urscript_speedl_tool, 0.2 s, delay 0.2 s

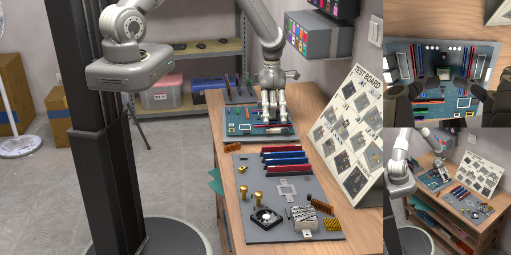R 259 660 1378, -1 100 -8, -7 -8 -99, 26, tips 0 -26 158, 30 121 160, 0 23 160, -30 120 161. Base. Camera 717, -3 46 89, 100 7 0

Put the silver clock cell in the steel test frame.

speedl(in_tool([0.067, 0.212, 0.007, 0.03, -0.09, 0.78]), a=5)
rq_move(220)
set_thumb([0.000, -0.001, -0.005])
set_index([0.000, 0.001, -0.001])
set_middle([0.000, -0.013, -0.001])
set_ring([0.000, 0.003, -0.003])
set_base([0.000, 0.000, 0.00])
